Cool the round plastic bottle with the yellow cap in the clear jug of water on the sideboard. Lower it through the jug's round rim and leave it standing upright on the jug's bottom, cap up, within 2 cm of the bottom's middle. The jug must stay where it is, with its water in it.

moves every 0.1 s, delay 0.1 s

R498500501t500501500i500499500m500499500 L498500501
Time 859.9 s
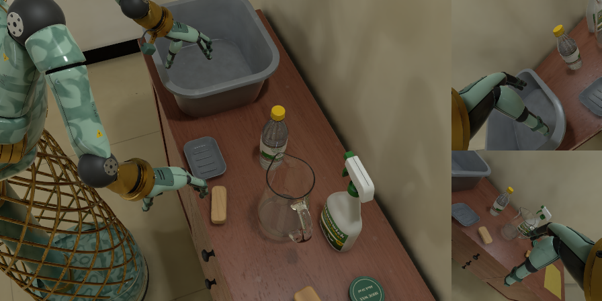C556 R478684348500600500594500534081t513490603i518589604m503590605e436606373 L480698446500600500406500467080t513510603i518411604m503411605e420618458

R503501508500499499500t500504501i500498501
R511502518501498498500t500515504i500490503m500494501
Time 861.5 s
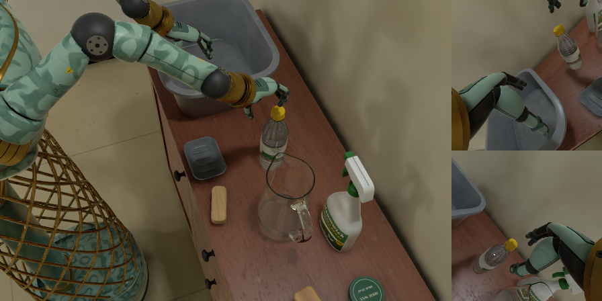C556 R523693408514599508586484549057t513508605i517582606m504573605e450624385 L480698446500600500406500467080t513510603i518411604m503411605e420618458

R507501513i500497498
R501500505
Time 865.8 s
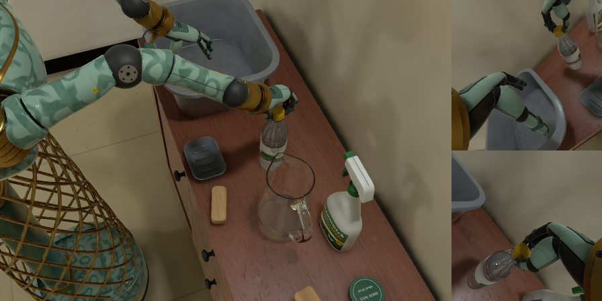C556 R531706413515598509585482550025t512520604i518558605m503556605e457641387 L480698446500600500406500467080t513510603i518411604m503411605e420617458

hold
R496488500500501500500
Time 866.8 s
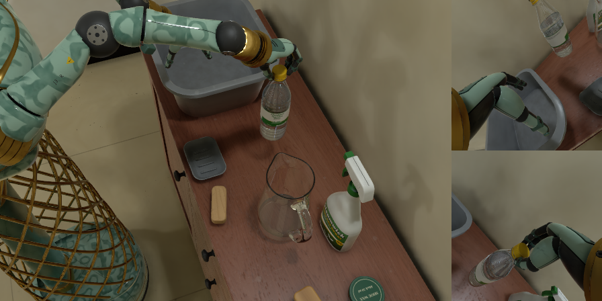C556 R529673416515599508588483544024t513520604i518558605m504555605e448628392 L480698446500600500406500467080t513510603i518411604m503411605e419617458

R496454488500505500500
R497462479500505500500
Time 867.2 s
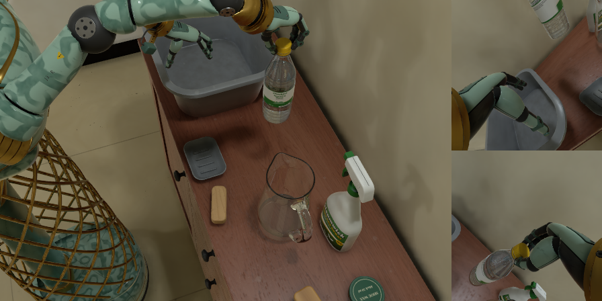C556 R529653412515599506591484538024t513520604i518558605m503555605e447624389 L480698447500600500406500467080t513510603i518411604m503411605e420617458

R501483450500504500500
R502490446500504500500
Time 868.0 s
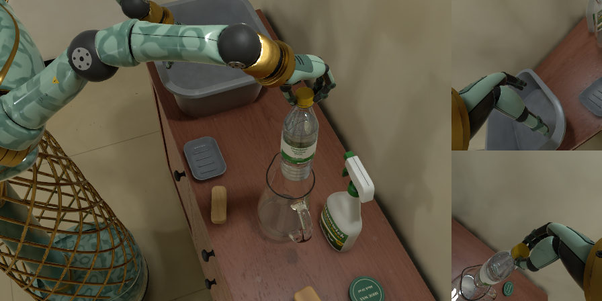C556 R534647374514599505594485529024t513520604i518558605m503554604e452619371 L480698446500600500406500467080t513510603i518411604m503411605e420617458

hold
hold
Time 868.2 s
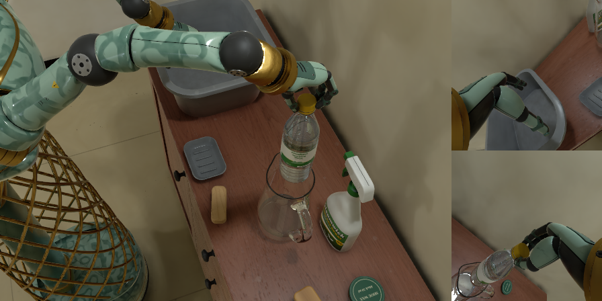C556 R534647371515599505594485529024t513520604i518558605m503554604e452619369 L480698446500600500406500467080t513510603i518411604m503411605e420617459

hold
R495510500
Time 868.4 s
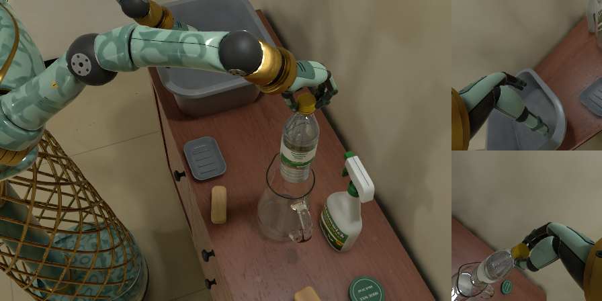C556 R534647372515599504594485529024t513520604i518558605m503554604e452619369 L480698446500600500406500467080t513510603i518411604m503411605e419617459

R495522500501500500500t501521494m501494499
R495533501
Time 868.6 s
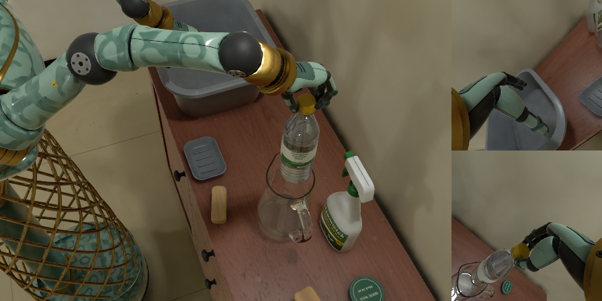C556 R534648371515599504594485529024t513520604i518558605m503554604e452618369 L480698446500600500406500467080t513510603i518411604m503411605e420617458

R495540501
R495545501
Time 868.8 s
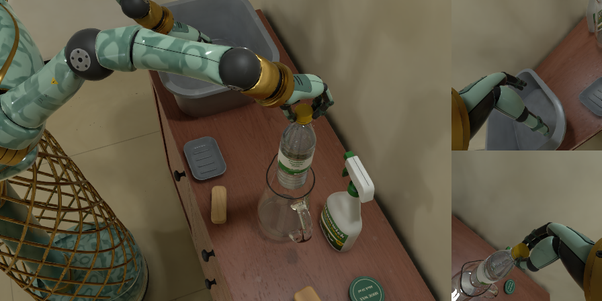C556 R534656371514599505594485529024t512520604i518558605m503555605e451618371 L480698446500600500406500467080t513510603i518411604m503411605e420617458

R495548501
R496548501500501500500
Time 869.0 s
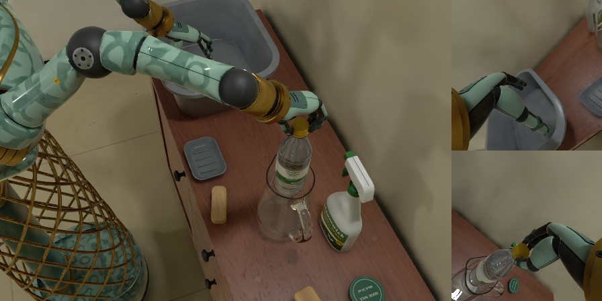C556 R533666372515599505594484529024t512520604i518558605m503555606e452619372 L480698446500600500406500467080t513510603i518411604m503411605e420617458

R496546500e514518493
R496543500e515519490
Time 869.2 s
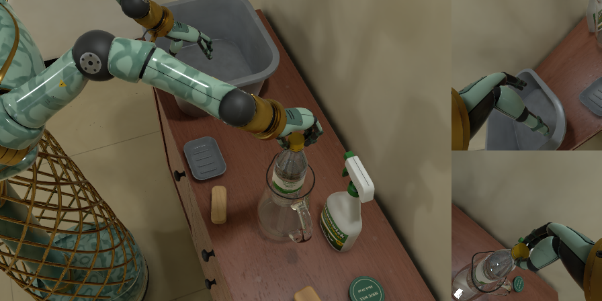C556 R533677372515599505594485529024t512520604i518558605m504555606e453621372 L480698446500600500406500467080t513510603i518411604m503411605e420617458

R496538500e514520491
R496532500e513520493
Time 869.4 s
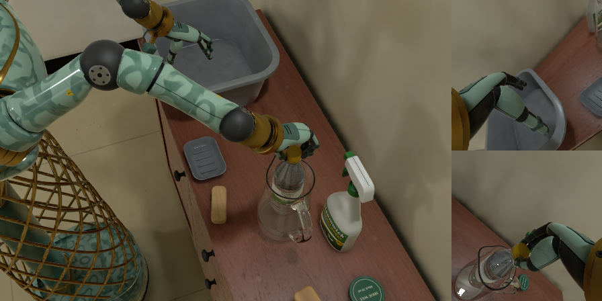C556 R533687372514599505595485529024t512520604i518558605m504555606e456624370 L480698446500600500406500467080t513510603i518411604m503411605e419617458

R496527501e511519495
R496522501e510518495
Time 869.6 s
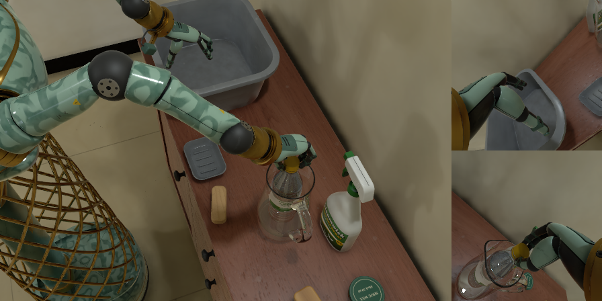C556 R533695371514599505595485529024t512520604i518558605m504555606e458627368 L480698446500600500406500467080t513510603i518411604m503411605e419617458

R495518500500500500500
R495514500
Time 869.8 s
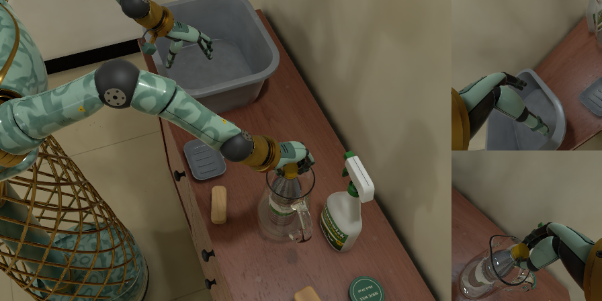C556 R534700372514599505595485529024t512520604i518558605m504555606e459630367 L480698446500600500406500467080t513510603i518411604m503411605e419617458

R495509501
R496504500
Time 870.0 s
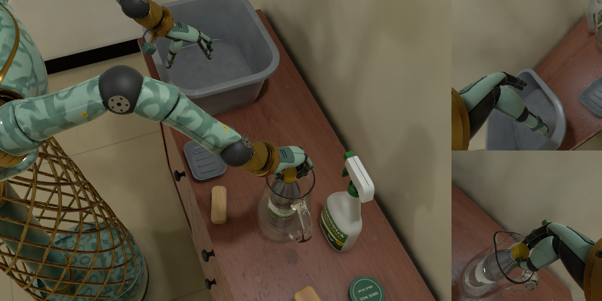C556 R533703372514599505595485529024t512520604i518558605m504555606e460632366 L480698446500600500406500467080t513510603i518411604m503411605e419617459

R496501500t503521494m500493497
hold
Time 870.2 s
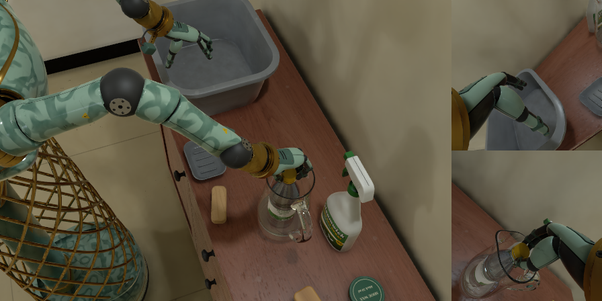C556 R533704372514599505595485529024t512520604i518558605m504555606e461633366 L480698446500600500406500467080t513510603i518411604m503411605e419617458

hold
R497500500
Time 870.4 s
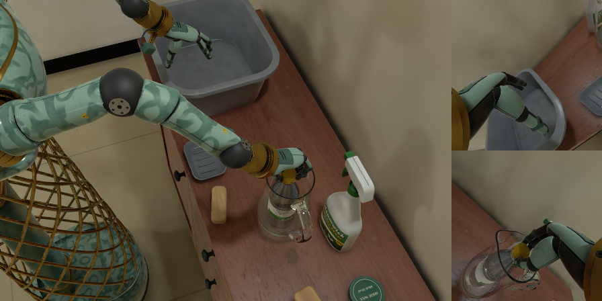C556 R533704372514599505595485529024t512520604i518558605m503555605e461633366 L480698446500600500406500467080t513510603i518411604m503411605e420617458

hold
hold
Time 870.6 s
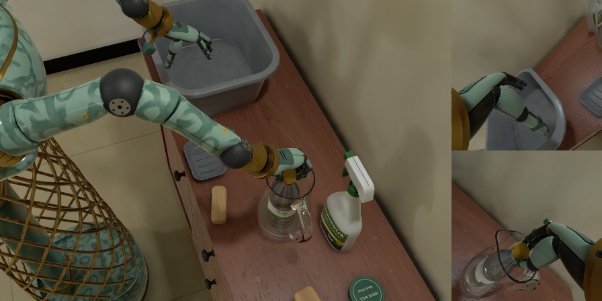C556 R533704372514599505595485529024t512520604i518558605m503554605e461633366 L480698446500600500406500467080t513510603i518411604m503411605e420618458

hold
R496500501t502518495i499488497m501495498
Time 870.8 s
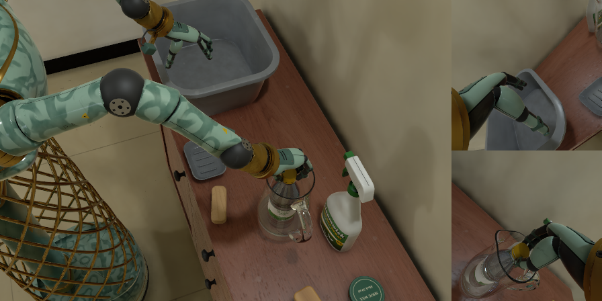C556 R533704371514599505595485529024t513520604i518558605m503554605e461633366 L480698446500600500406500467080t513510603i518411604m503411605e420618458

Rt501508498i499495499m500498499
Rt500499500i500501500m500501500
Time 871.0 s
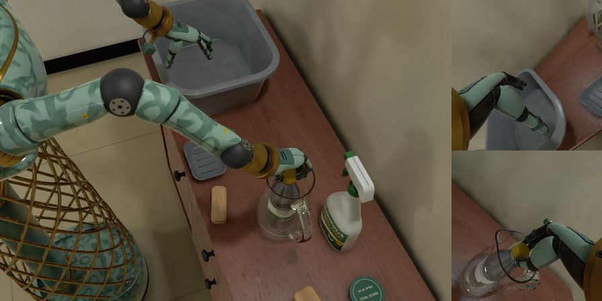C556 R533704372514599505595485529024t513520604i518558605m503555605e461633366 L480698446500600500406500467080t513510603i518411604m503411605e420617458

Rt500498500i500502500m500501500
Rt500497500i500503500m500503500
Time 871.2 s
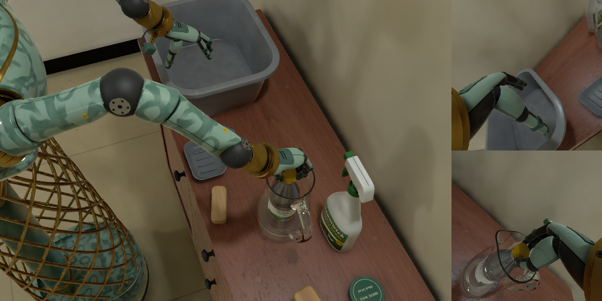C556 R533704372514599505595485529026t513519604i518559605m503556605e461633366 L480698446500600500406500467080t513510603i518411604m503411605e420617458

Rt500496500i500503500m500504500
Rt500491500i500509500m500512500
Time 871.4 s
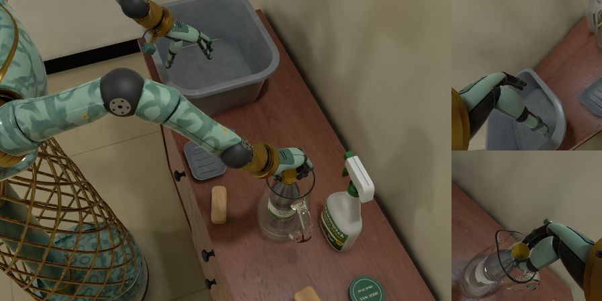C556 R533704372514599505595485529029t513517605i518561605m503557605e461633366 L480698446500600500406500467080t513510603i518411604m503411605e420617458

Rm500512500
Rt500495500i500505500m500508500
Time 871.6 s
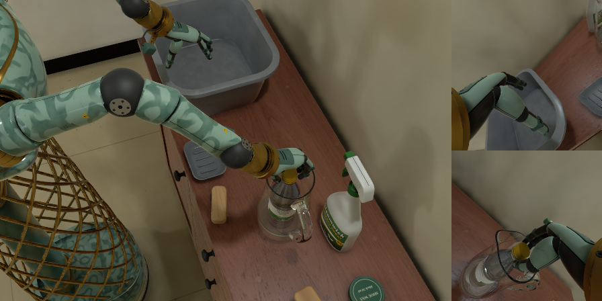C556 R533704372514599505595485529036t513514605i518564606m503561605e461633366 L480698446500600500406500467080t513510603i518411604m503411605e420617458

hold
Rt500499500i500501500m500501500
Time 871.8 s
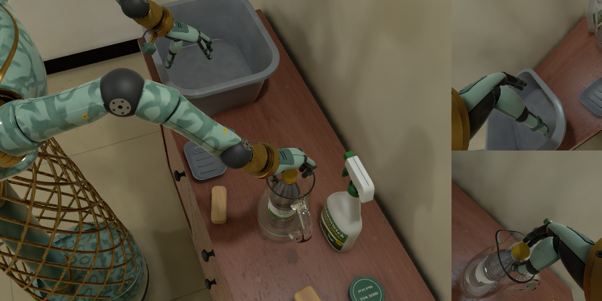C556 R533704372514599505595485529047t513509605i518569605m503569605e461633366 L480698446500600500406500467080t513510603i518411604m503411605e420617458

R495493500t500498500i500503500m500502500
R494483500i500502500
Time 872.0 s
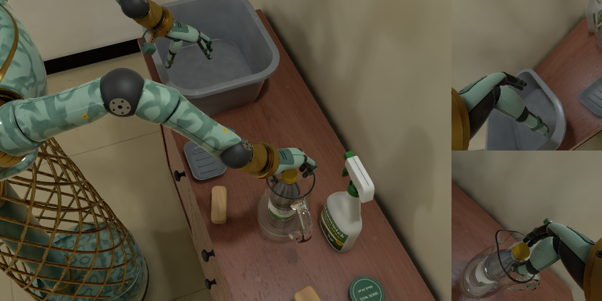C556 R533704372514599505595485529048t512509605i518569606m503569605e461633366 L480698446500600500406500467080t513510603i518411604m503411605e420617458

R493471500t500496500i500504500m500504500
R492463499
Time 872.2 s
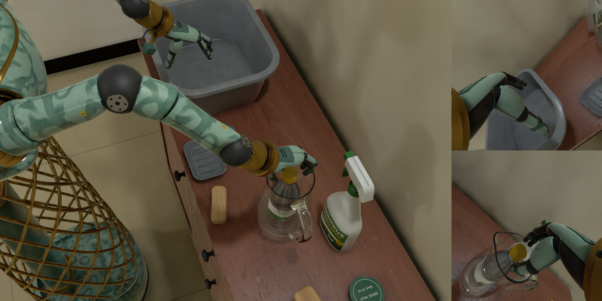C556 R533701371514599505595485529050t512508605i518571606m503571605e460630366 L480698446500600500406500467080t513510603i518411604m503411605e420617458

R492459499
R493460500
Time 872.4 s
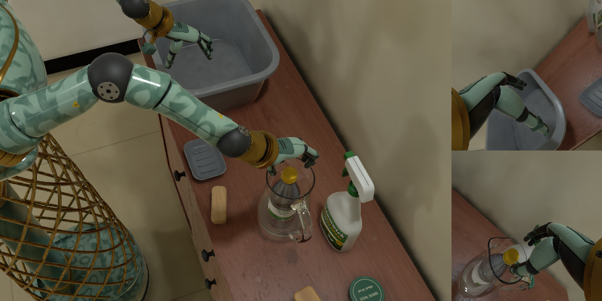C556 R532693371514599505595485529055t512506605i518573606m503573605e457625368 L480698446500600500406500467080t513510603i518411604m503411605e420617458

R494468500
R495477500
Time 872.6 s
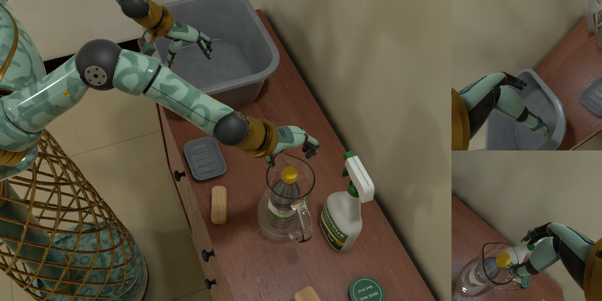C556 R531684371514599505595485529056t512505605i518574606m503574605e454621370 L480698446500600500406500467080t513510603i518411604m503411605e420617458

R497487500
R498496500
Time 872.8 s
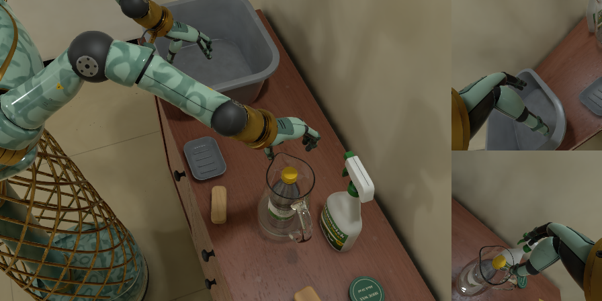C556 R530679371514599505595485529056t512505605i518574606m503574605e452620371 L480698446500600500406500467080t513510603i518411604m503411605e420618458

hold
hold
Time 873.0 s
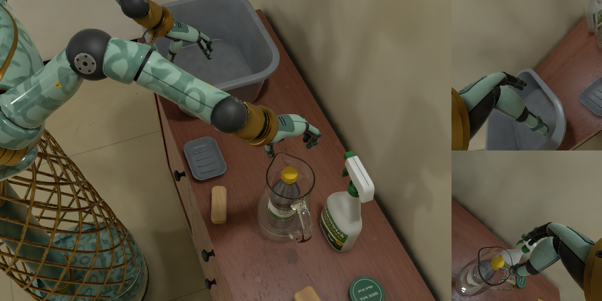C556 R530678371514599505595485529056t512505605i518574606m503574605e452619371 L480698446500600500406500467080t513510603i518411604m503411605e420618458

hold
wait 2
R498500502
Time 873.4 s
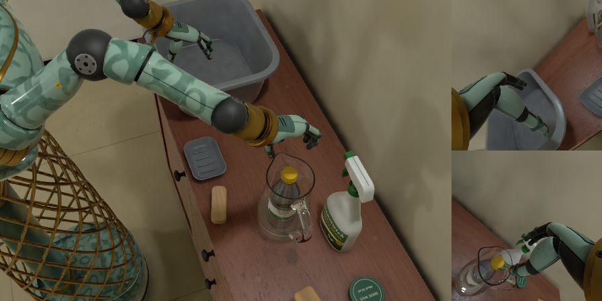C556 R530678371514599505595485529056t512505605i518574606m503574605e452619371 L480698446500600500406500467080t513510603i518411604m503411605e420617458

R499500502
hold
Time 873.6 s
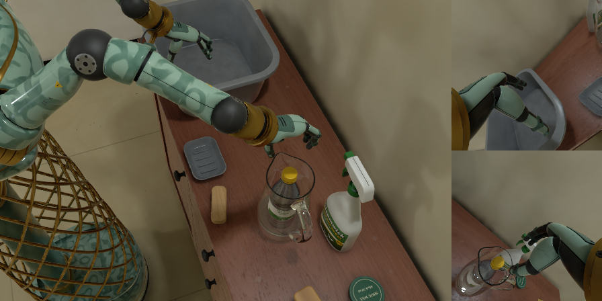C556 R530678371514599505595485529056t512505605i518574606m503574605e452619372 L480698446500600500406500467080t513510603i518411604m503411605e420617458

hold
hold
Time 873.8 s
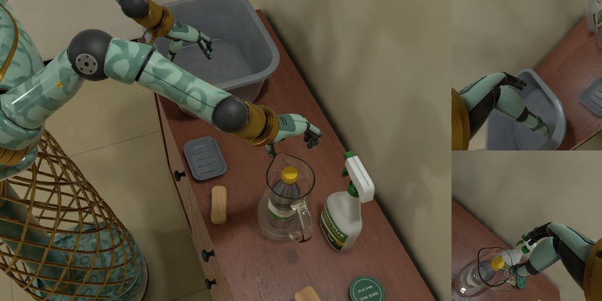C556 R531678371514599505595485529056t512505605i518574606m503574605e452620372 L480698446500600500406500467080t513510603i518411604m503411605e420617458

hold
hold
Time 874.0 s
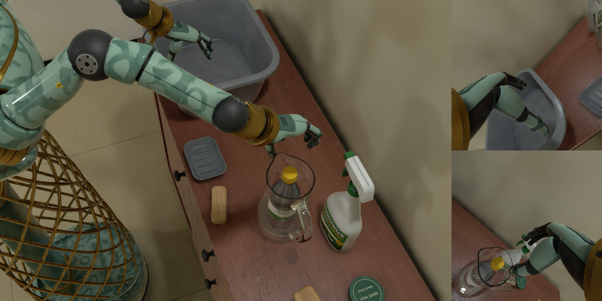C556 R531678371514599505595485529056t512505605i518574606m503574605e452620372 L480698446500600500406500467080t513510603i518411604m503411605e420617458

hold
hold
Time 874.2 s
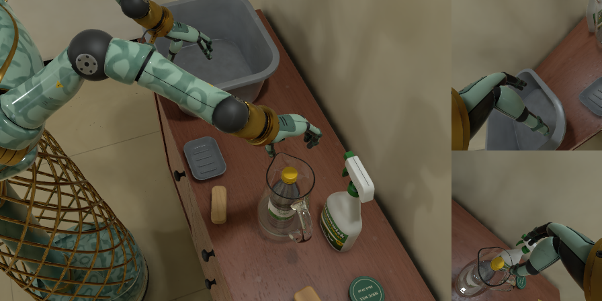C556 R531678371514599505595485529056t512505605i518574606m503574605e452620372 L480698446500600500406500467080t513510603i518411604m503411605e420617458

hold
hold
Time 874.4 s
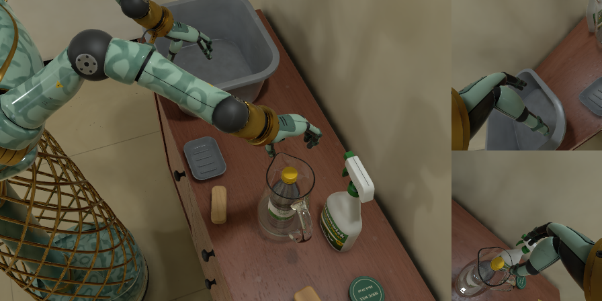C556 R531678371514599505595485529056t512505605i518574606m503574605e452620372 L480698446500600500406500467080t513510603i518411604m503411605e420617458

done
